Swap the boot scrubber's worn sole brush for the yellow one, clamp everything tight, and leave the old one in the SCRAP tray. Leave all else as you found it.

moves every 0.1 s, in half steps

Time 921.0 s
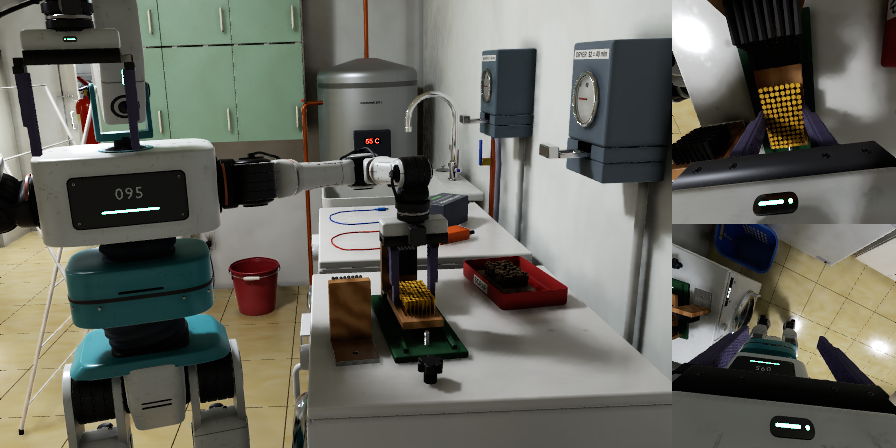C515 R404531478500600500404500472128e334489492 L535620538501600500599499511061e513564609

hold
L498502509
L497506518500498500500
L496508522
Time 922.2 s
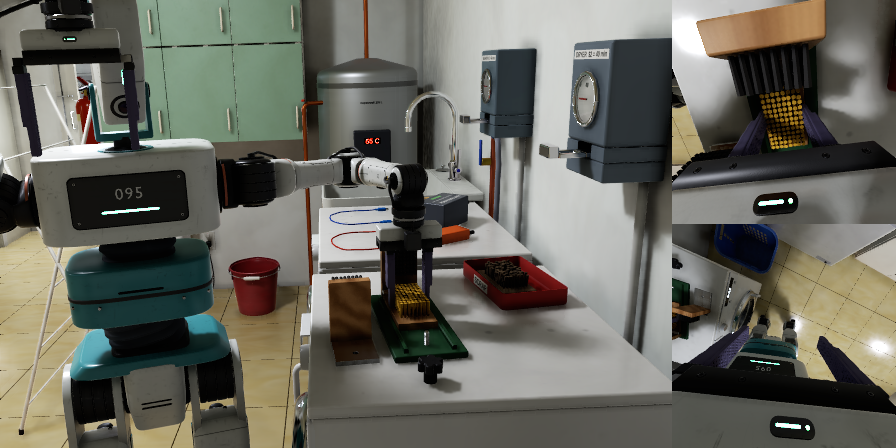C515 R403530478500600500404500472128e334489492 L534626549500600500599500511061e504564618

L498500516
L498500509
hold
hold
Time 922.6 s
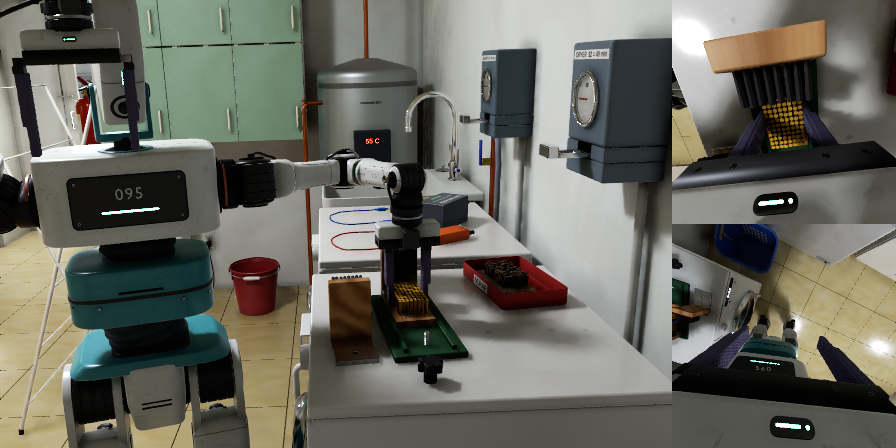C515 R404531478500600500404500472128e334489492 L533626551500600500599500511061e502565619

hold
L500502503500500500529
hold
hold
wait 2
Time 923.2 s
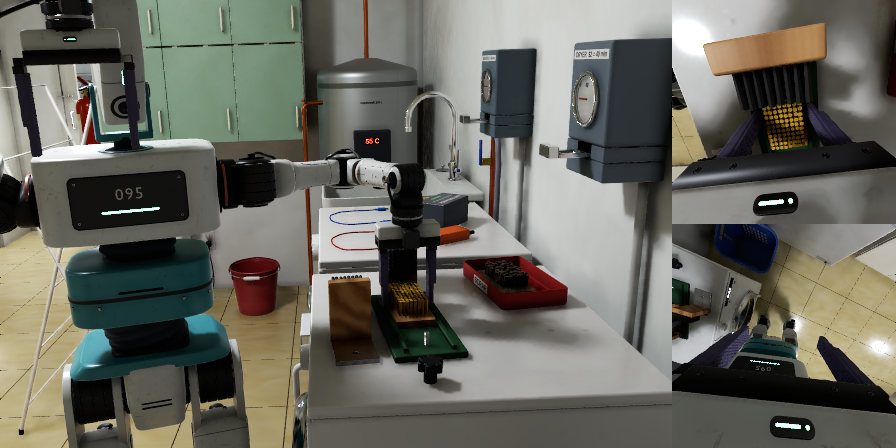C515 R404531478500600500404500472128e334489492 L533626551500600500599500511090e502565619

hold
L500478500
L500442500
Re500500500 L494416495502500501514e512456494
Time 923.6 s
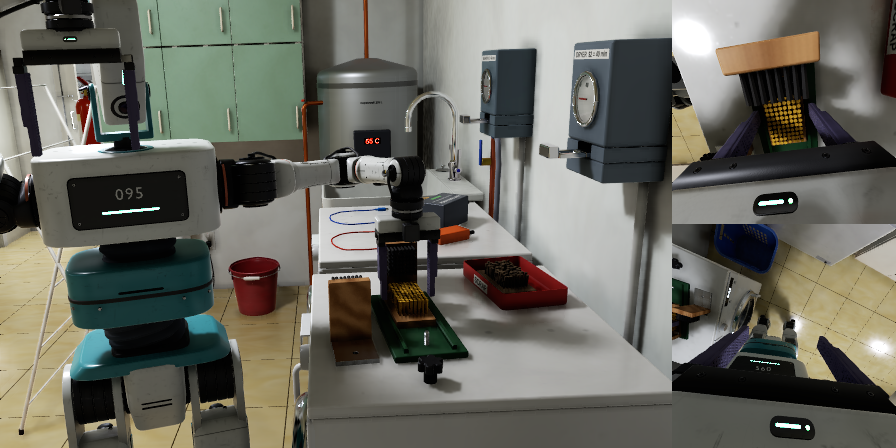C515 R404530478500600500404500472128e334489492 L533620551500600500599500511090e502564619

L483408485e513430489
L467416471e515424483
L452430454e517432480
L440450443e525446469
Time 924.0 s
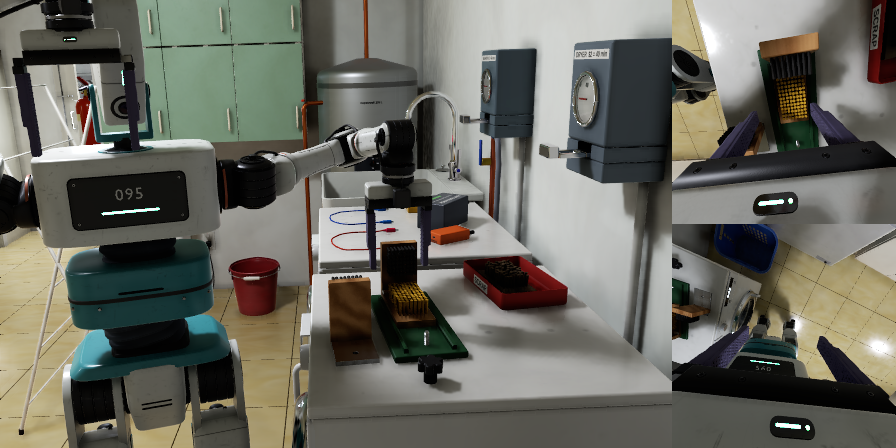C515 R403530478500600500404500472128e334489492 L527602545500600500599500511104e505549616

L430468436e539474457
L427482434e551500448
L425492433
L431500439
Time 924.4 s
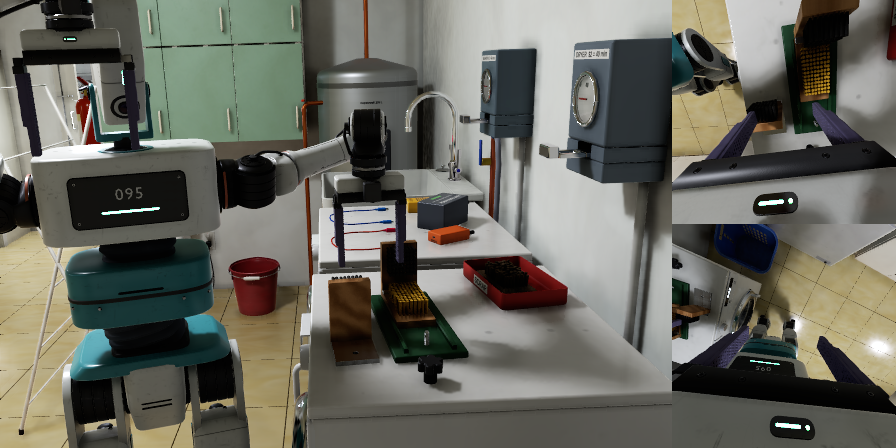C515 R404530478500600500404500472128e334489492 L511597531501600501599499511104e516546604

L441504449
L462504464
L482502484
hold
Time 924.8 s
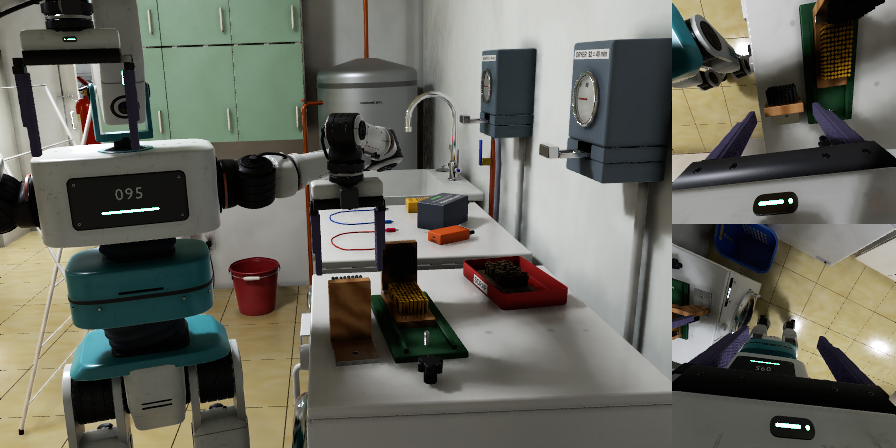C515 R404531478500600500404500472128e334489492 L502598524500600501599500511104e523549593

L500500500
hold
L501512498
L501534498
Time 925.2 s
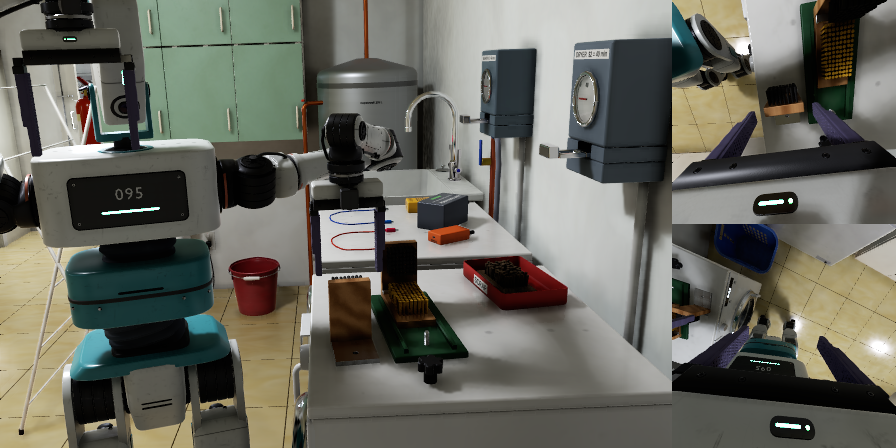C515 R404531478500600500404500472128e334489492 L502599524500600500599500511104e523549593

L501558498
L500580500498502499500
L500580500
L499562502
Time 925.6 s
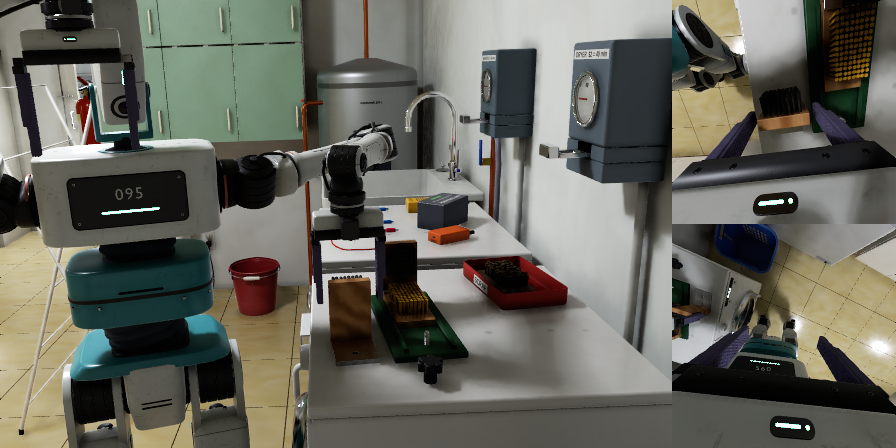C515 R404530478500600500404500472128e334489492 L502614523500600500599500510104e521547596

L500538500499500502460
L500518500499500502460
L500504500500500500460
hold
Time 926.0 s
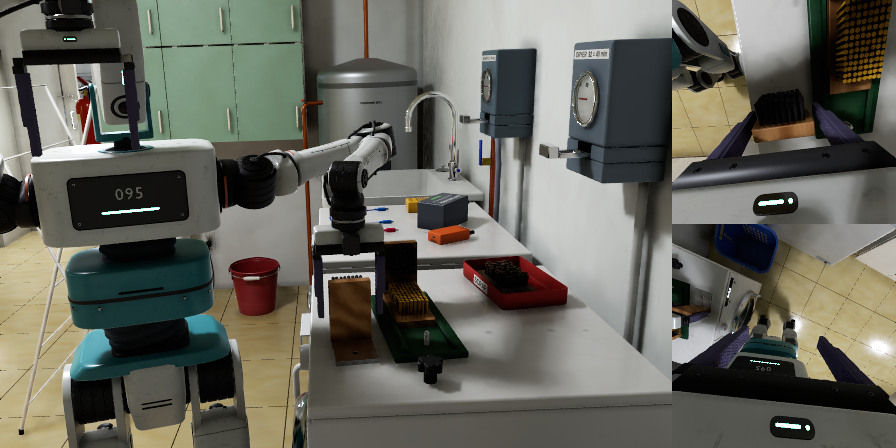C515 R404530478500600500404500472128e334489492 L502619524500600500599500510092e521546596

L500500500500500500460
L500500500500500500490
L500500500500500500490
L500500500500500500490
hold
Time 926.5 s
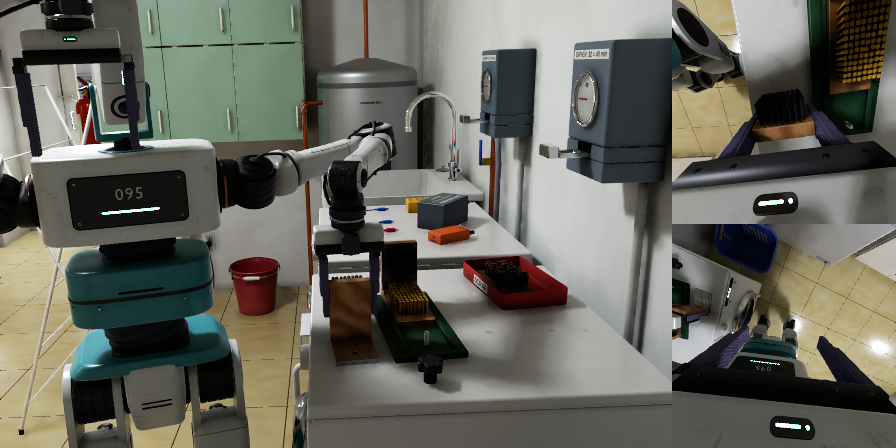C515 R404530478500600500404500472128e334489492 L502619523500600500599500510081e521546596

hold
hold
hold
L503482500
L509462502e498508506
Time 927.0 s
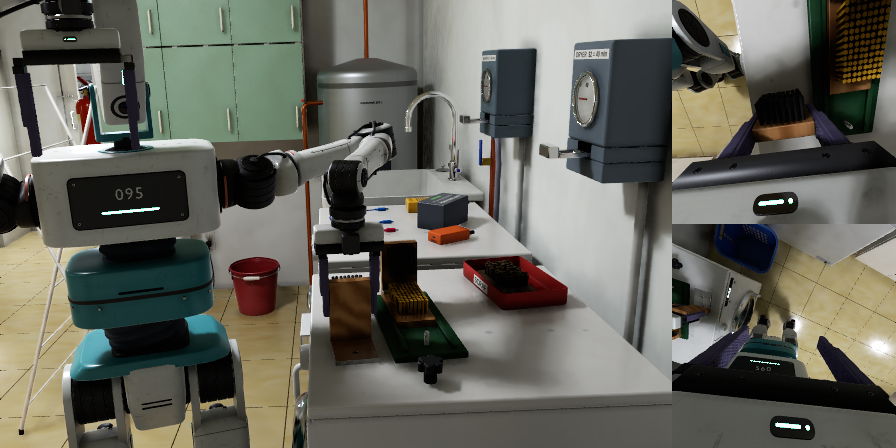C515 R404531478500600500404500472128e334489492 L502618524499600500599501510081e521546596

L533448502
L558442505
L577450510
L588464512
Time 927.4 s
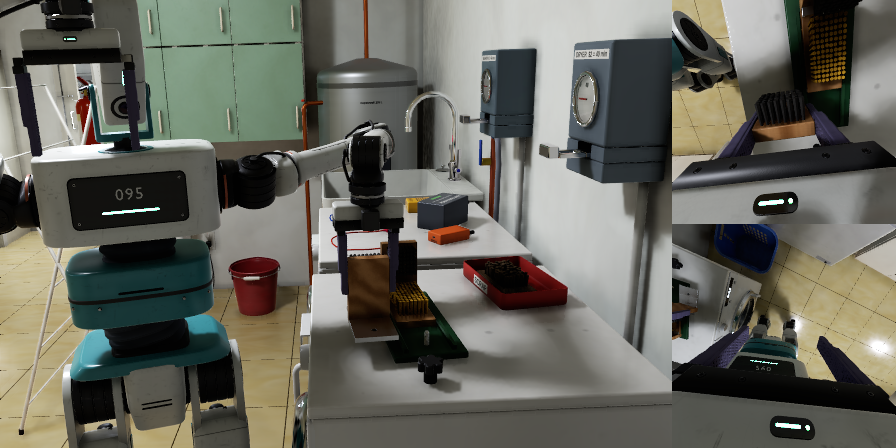C515 R404530478500600500404500472128e334489492 L514607525499600500599501510081e519546599

L592476513
L589486511500498497500
L574498510
L554508507
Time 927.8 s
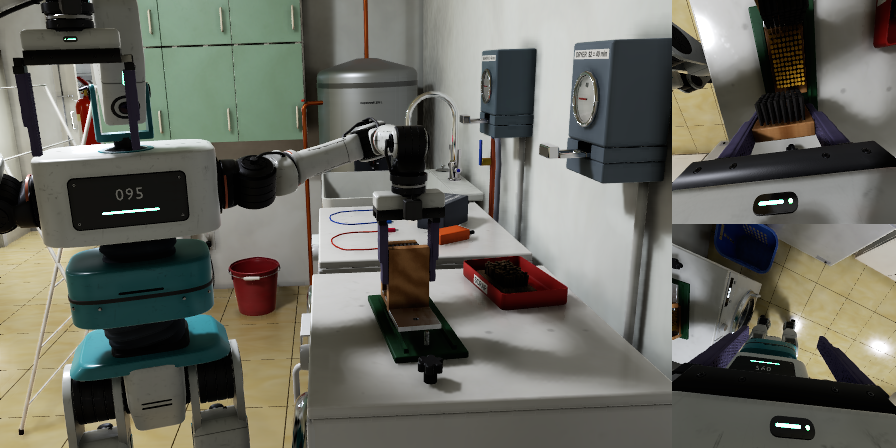C515 R404530478500600500404500472128e334489492 L532605527499600500599501511081e518545600

L529506504
hold
hold
hold
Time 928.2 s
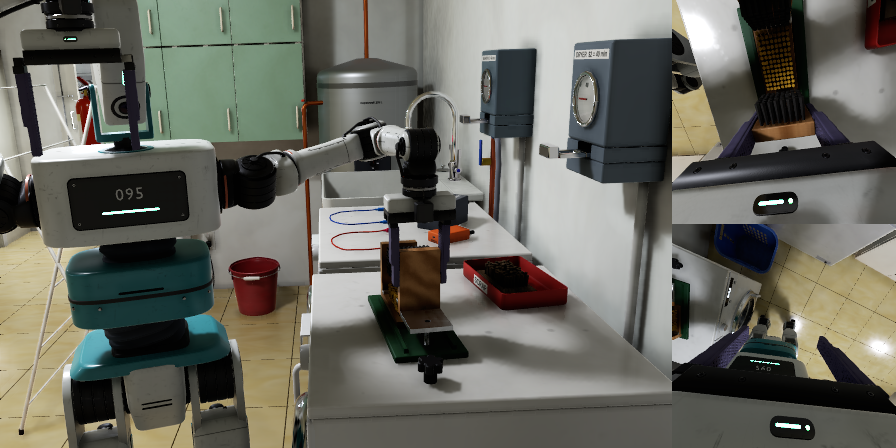C515 R404530478500600500404500472128e334489492 L536606528500600500599500511081e518545600

hold
hold
L498504499e500506503
L497512500497502500500e499506502
L498516499
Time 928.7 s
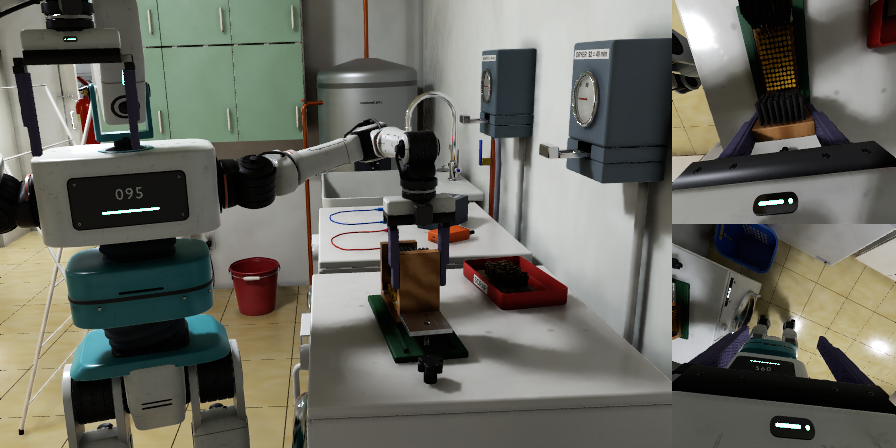C515 R404531478500600500404500472128e334489492 L536608527500600500599500510081e518546601

L499516502
L500508500
hold
L500496500500500500500
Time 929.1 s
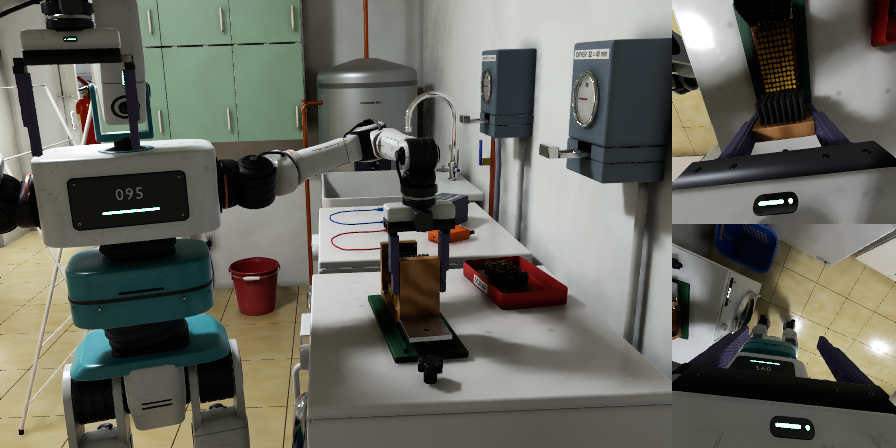C515 R404531478500600500404500472128e334489492 L536610528500600500599500510081e518545601

hold
L498498499
L498506499
L498516499
L500520500
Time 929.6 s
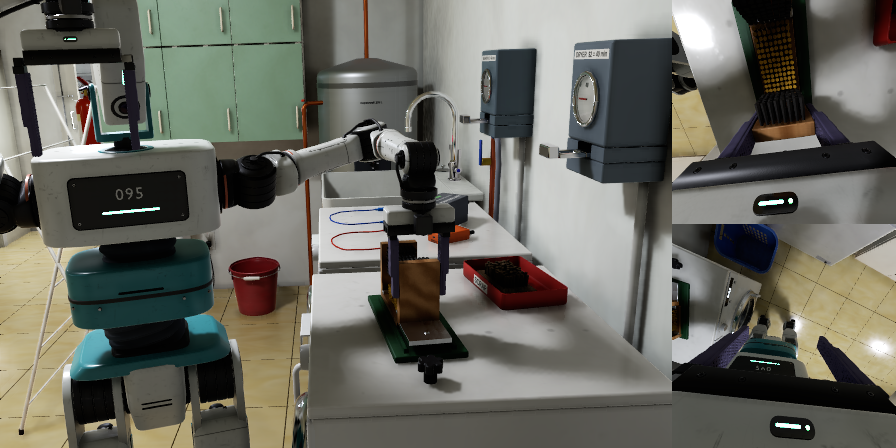C515 R404531478500600500404500472128e334489492 L536613527500600500599500510081e518545601

L500520500
L500510500
hold
hold
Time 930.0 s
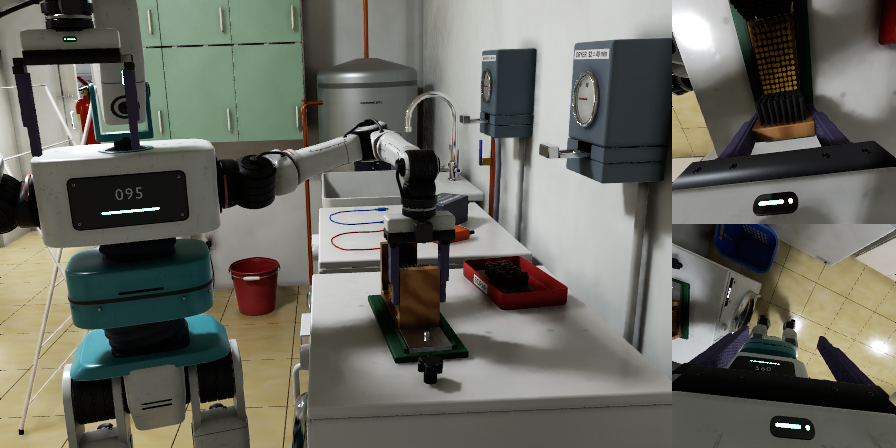C515 R404531478500600500404500472128e334489492 L536616527500600500599500510081e518545601

L498502499500500500524
hold
hold
hold
L500500500
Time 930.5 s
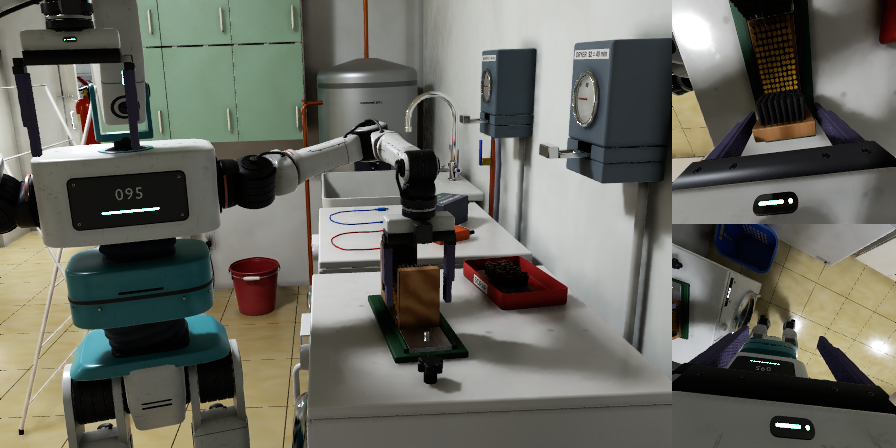C515 R404531478500600500404500472128e334489492 L536616527500600500599500510105e518545600

hold
hold
L500486500
L500470500
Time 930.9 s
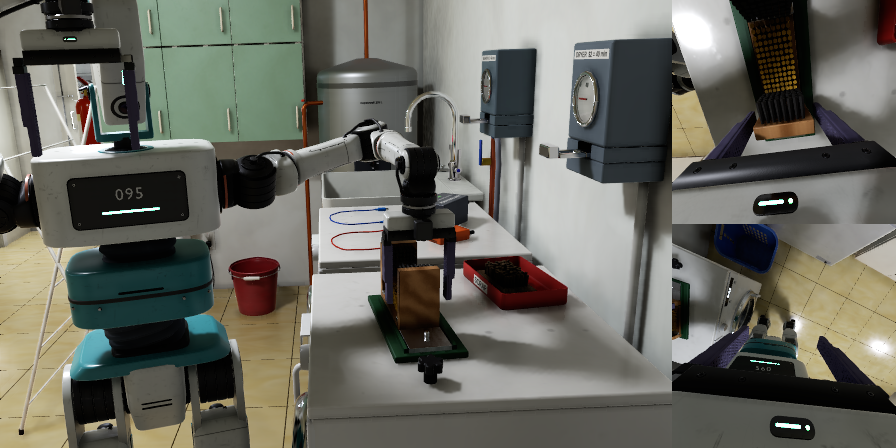C515 R404531478500600500404500472128e334489492 L536614527500600500599500510105e518545600

L500452500
L500436500
L500430500
L500432497500498500460
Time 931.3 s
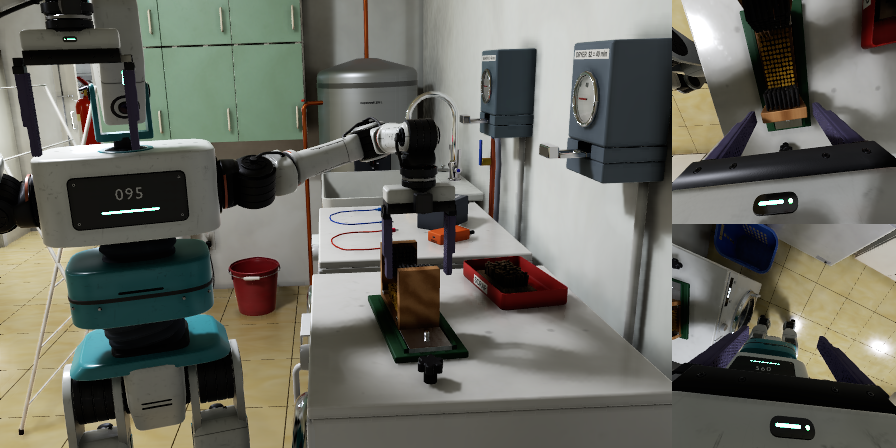C515 R404531478500600500404500472128e334489492 L536600527500600499599500510105e518545600

L502446484500492500500
L500466466502486501500e526506457
L500496443502474501500
L498524424500466500500
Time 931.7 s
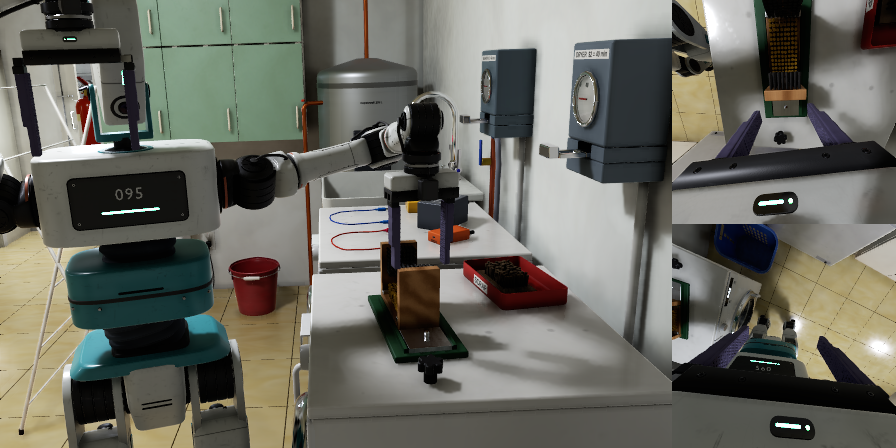C515 R403531478500600500404500472128e334489492 L536595518499600500597501525075e524547591

L499542417500462500500
L500550418500462500500
L501556421498464499500
L500558423498464499500
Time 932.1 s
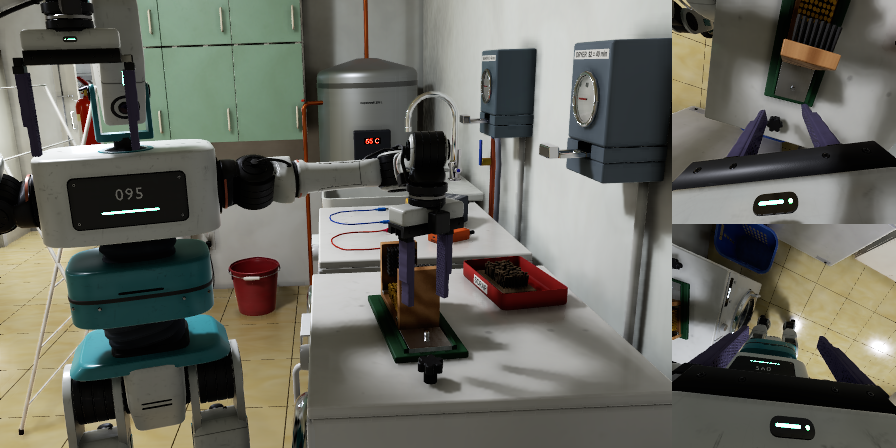C515 R404530478500600500404500472128e334489492 L535606500499600500586501551065e530558574

L498560424500466497500e511544431
L499560427500468497500
L500550436498472499500
L500542453498478499500
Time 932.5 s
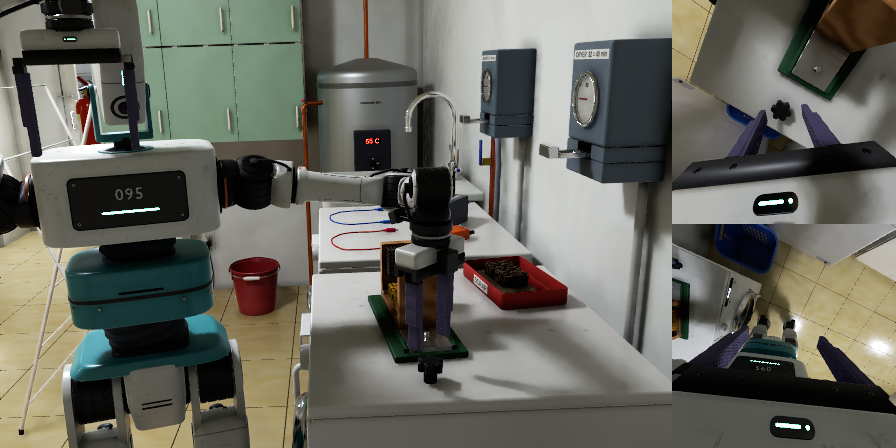C515 R404531478500600500404500472128e334489492 L535618485499600500572500570065e531568559

L501524476498488499500
hold
hold
L500498500
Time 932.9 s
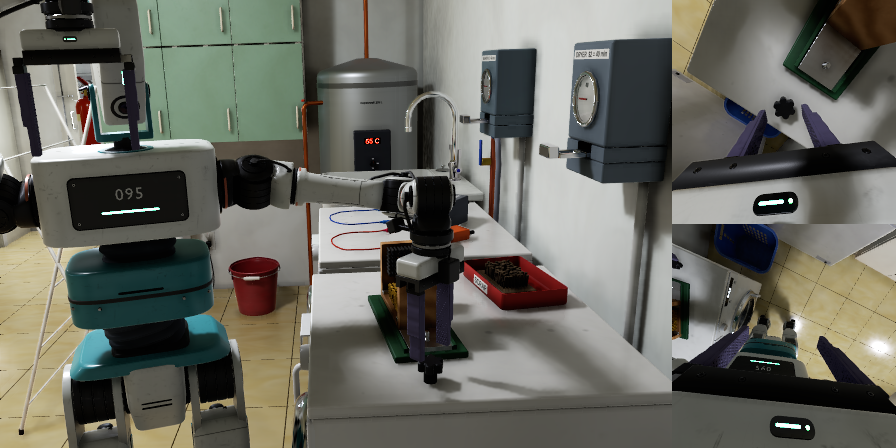C515 R403530478500600500404500472128e334489492 L535620484500600500569500572065e531569557

L498502499
L500520500
L500538503
L500544503
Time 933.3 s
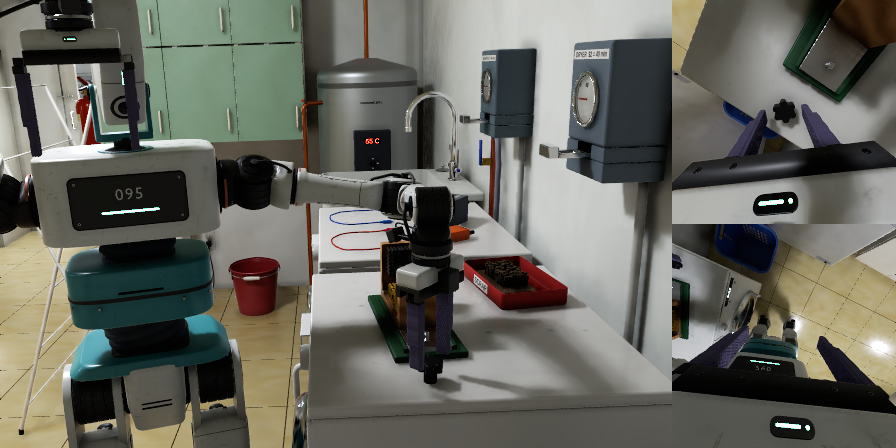C515 R404530478500600500404500472128e334489492 L535626484500600500569500572065e531570558

L502538501500500500460
L500524500500500500460
L500510500500500500460
L500502500
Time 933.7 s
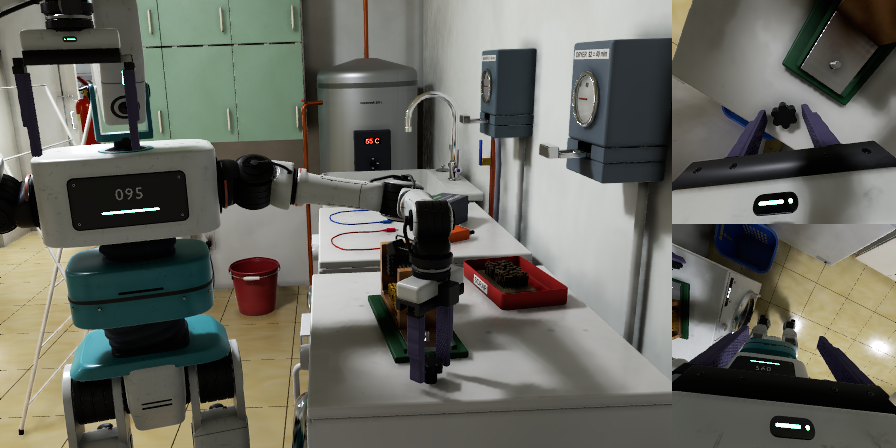C515 R404530478500600500404500472128e334489492 L535630484500600500569500572059e531571558

hold
L500498500500500500460
L500498500500500500490
L500500500500500500490
L500500500500500500490
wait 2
L499478504500492500500
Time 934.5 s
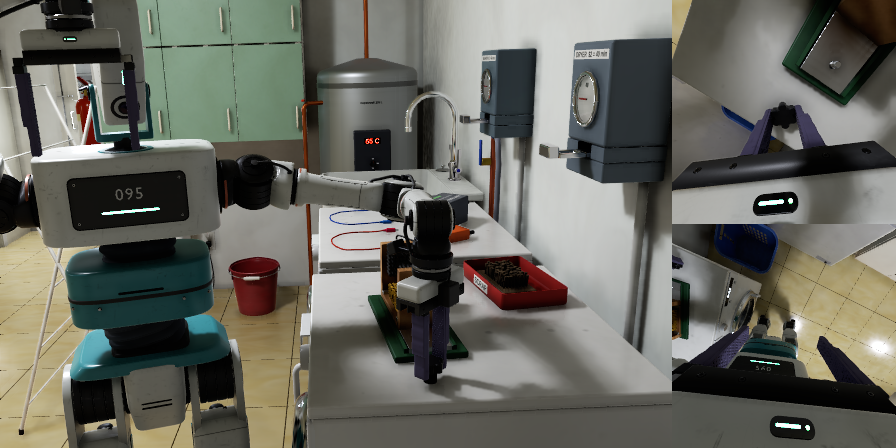C515 R404530478500600500404500472128e334489492 L535630484500600500569500572040e531571558

L500456510500478500500
L502452524500448500500
L503458537500418500500
L502468544500404503500
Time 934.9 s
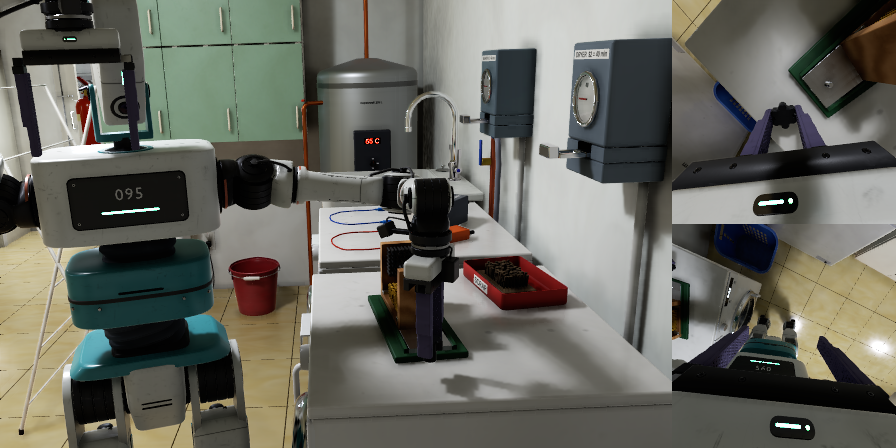C515 R404531478500600500404500472128e334489492 L536621489500600499538500593040e531567563

L504476545500402503500
L504482545502400501500
L504486545502400501500
L502488544500400500500
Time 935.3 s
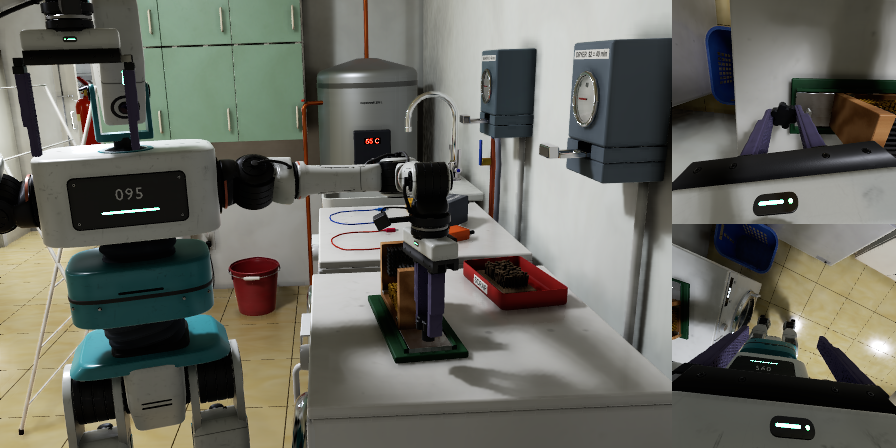C515 R404531478500600500404500472128e334489492 L537617499500600500464500593040e531560573

L502490544500400500500
L502494544502402501500
L504500542502406501500
L504508535502422501500
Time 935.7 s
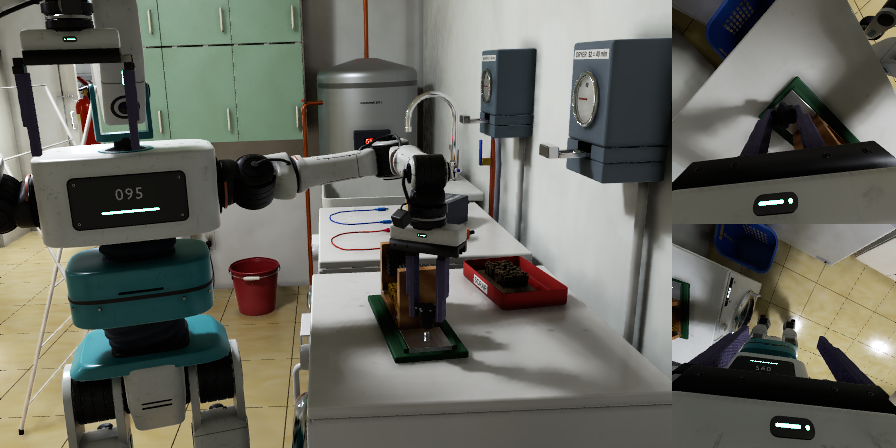C515 R404531478500600500404500472128e334489492 L537615508500600500411500545040e528551583

L502510524499444502500
L501508513500470500500
hold
hold
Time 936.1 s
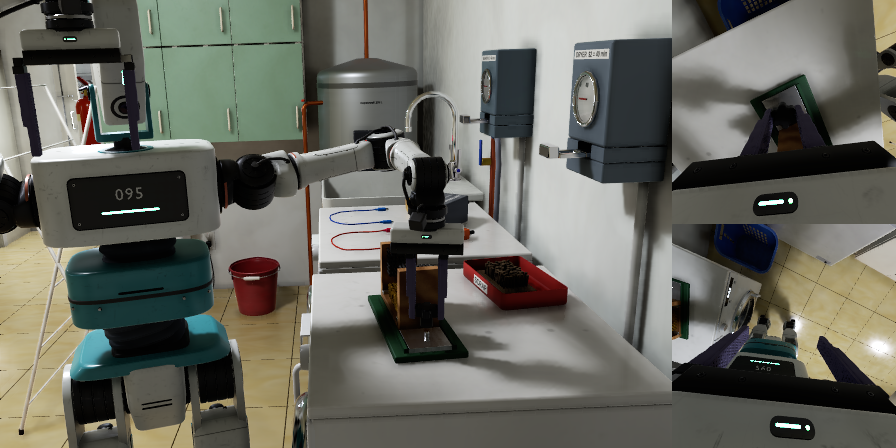C515 R404530478500600500404500472128e334489492 L538617511500600500402500519040e526548586

L500500500500500500500
hold
L500506500
L500512500
L500518500
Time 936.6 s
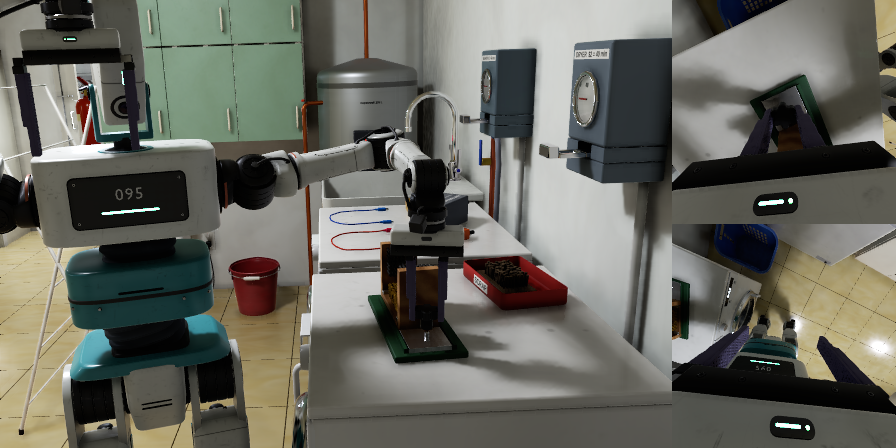C515 R404530478500600500404500472128e334489492 L538618511500600500402500519040e526548586

L500522500
L500524500
L500522500
L500514500
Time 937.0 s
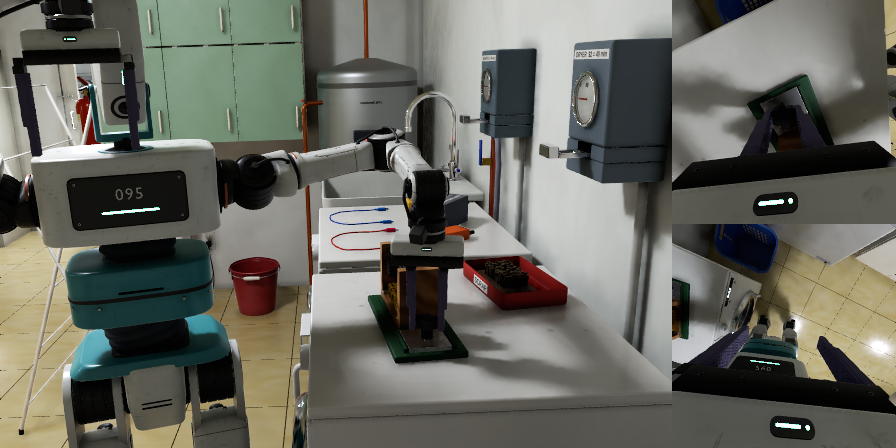C515 R404530478500600500404500472128e334489492 L538623512500600500402500519040e526548585

hold
hold
hold
L498504499499544502500
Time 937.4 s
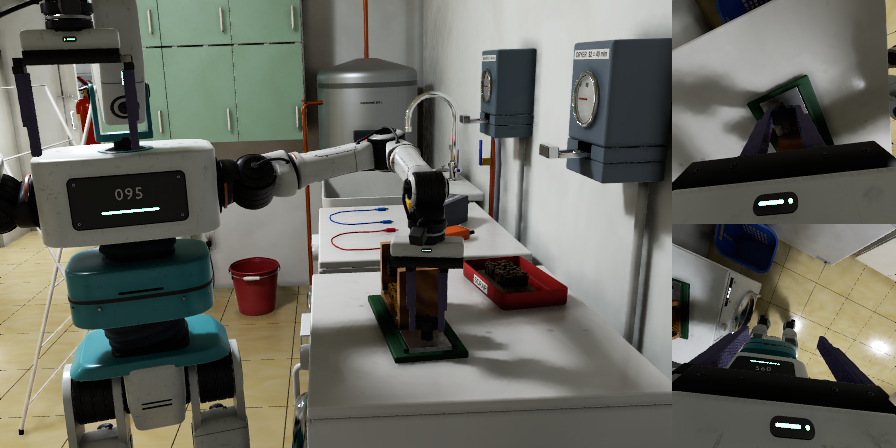C515 R403531478500600500404500472128e334489492 L538623512500600500403500523040e526548585

L498504499499586502500e500508503
L498504499500602500500
L498504499500604500500
L498504499499604502500
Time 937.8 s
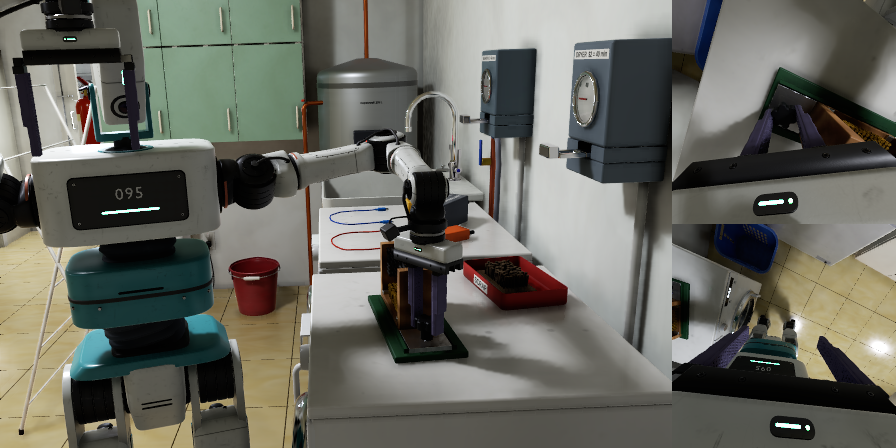C515 R403530478500600500404500472128e334489492 L538623512500600500445500584040e526549586

L498504499500604500500
L498504499500606500500
L498504499499606502500
L498504499500604500500
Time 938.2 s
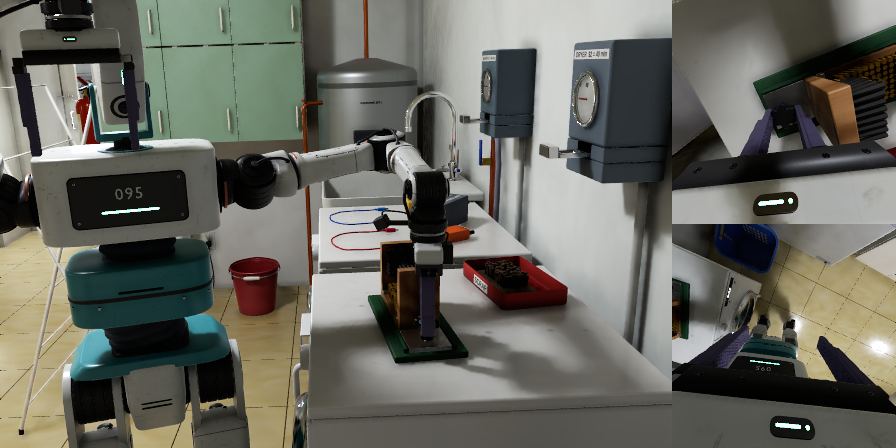C515 R403531478500600500404500472128e334489492 L538623511500600500520500598040e526549586

L498504499500604500500
L500504500500604500500
L499504502500606500500
L499504502500606500500
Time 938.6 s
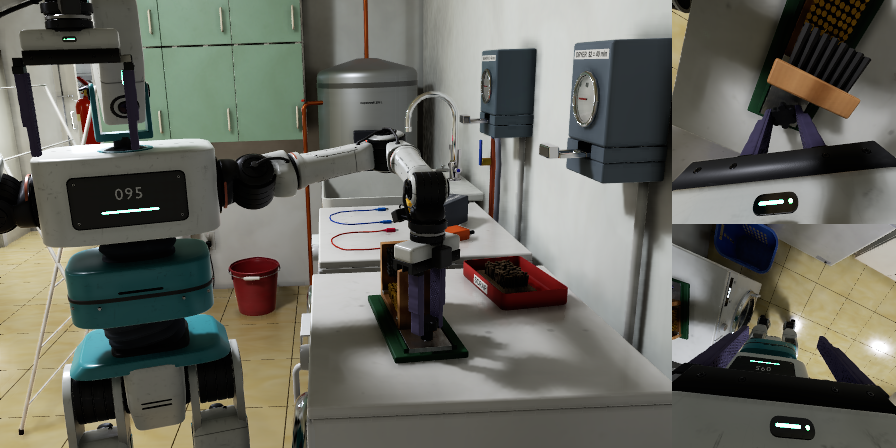C515 R403531478500600500404500472128e334489492 L538623511500600500583500555040e526549586

L499504502500604500500e501508498
L499504502500604500500
L500504500500604500500
L500504500500604500500
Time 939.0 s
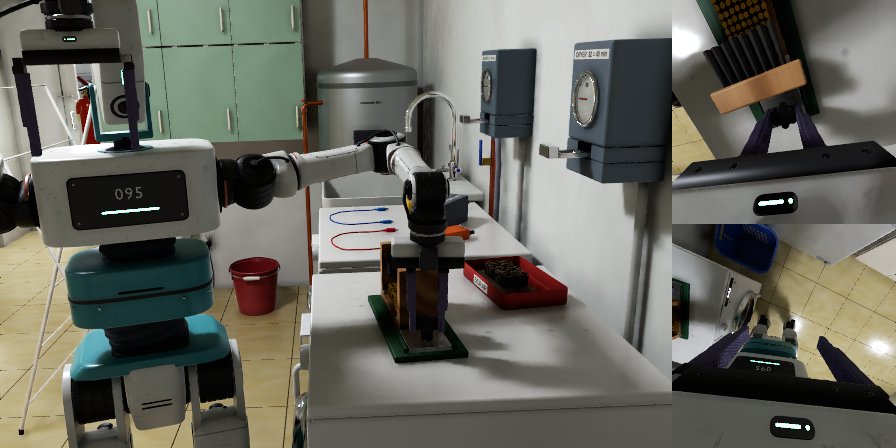C515 R403530478500600500404500472128e334489492 L538623511500600500598500481040e527550586

L500504500500604500500
L500504500500604500500
L500502500500606500500
L502502501500606500500
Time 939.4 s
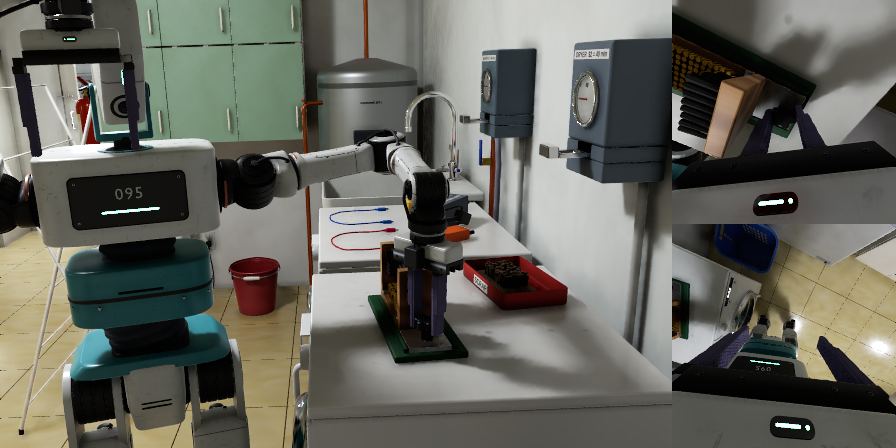C515 R403531478500600500404500472128e334489492 L538623511500600500556500417040e527550585

L502502501500604500500
L502502501498604499500
L500502500498604499500
L500502500498604499500
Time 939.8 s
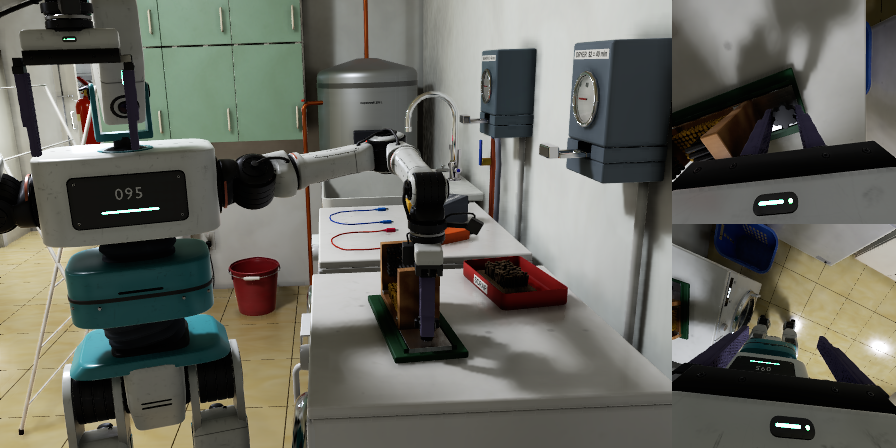C515 R403530478500600500404500472128e334489492 L538623512500600500482500402040e526549585

L500502500498604499500e500506500
L501502498498602499500
L501502498498600499500
L501502498498586499500
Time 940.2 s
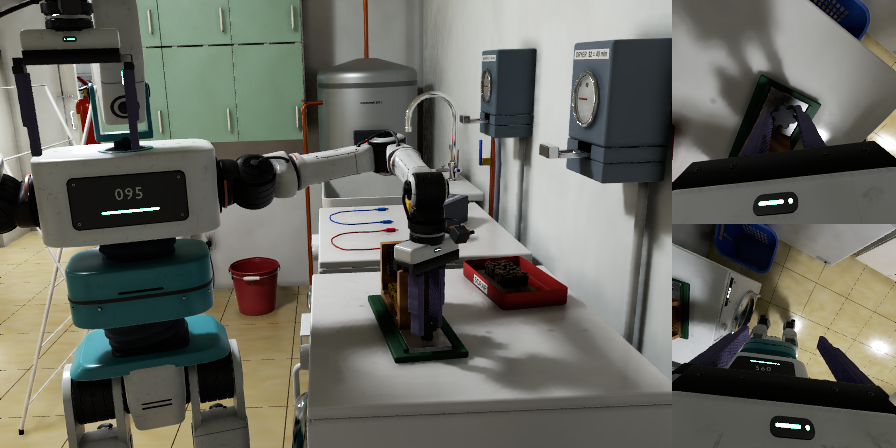C515 R403530478500600500404500472128e334489492 L538624512500600500419500441040e527550586

L501502498500568500513
L501504498500538500500
hold
L500504500500502500500
